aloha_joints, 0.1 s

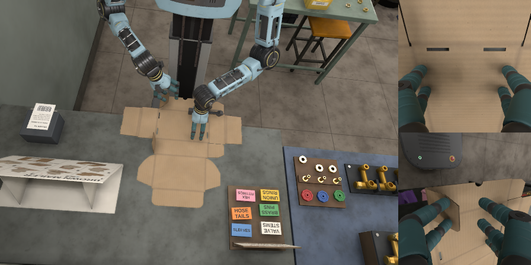R joints -18 24 -28 122 33 -80 -56, 265 -69 67, -1 43 -90, 0 90 43, 40, tips 19 -29 131, 19 28 131, -19 28 131, -19 -28 131. L joints 19 16 -55 89 25 -88 -129, 373 62 16, 0 0 -100, 100 0 0, 108, tips 19 62 131, 19 -62 131, -19 -62 131, -19 62 131. Torso joints 855. Base. Camera 946 -26 1062, -45 8 -89, -5 99 12
[0.331, 0.286, -0.952, 1.561, 0.433, -1.530, -2.246, 0.96, 0.019, 0.062, 0.131, 0.019, -0.062, 0.131, -0.019, -0.062, 0.131, -0.019, 0.062, 0.131, -0.312, 0.422, -0.489, 2.128, 0.572, -1.396, -0.977, 0.36, 0.019, -0.029, 0.131, 0.019, 0.028, 0.131, -0.019, 0.028, 0.131, -0.019, -0.028, 0.131, 0.855, 0.000, 0.000, 0.000]

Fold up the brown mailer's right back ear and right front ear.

[0.331, 0.284, -0.952, 1.555, 0.434, -1.528, -2.246, 0.95, 0.019, 0.061, 0.132, 0.019, -0.062, 0.132, -0.019, -0.061, 0.132, -0.019, 0.061, 0.132, -0.231, 0.305, -0.638, 2.007, 0.342, -1.449, -0.886, 0.35, 0.019, -0.028, 0.131, 0.019, 0.028, 0.131, -0.019, 0.028, 0.131, -0.019, -0.027, 0.131, 0.854, 0.000, 0.000, 0.000]
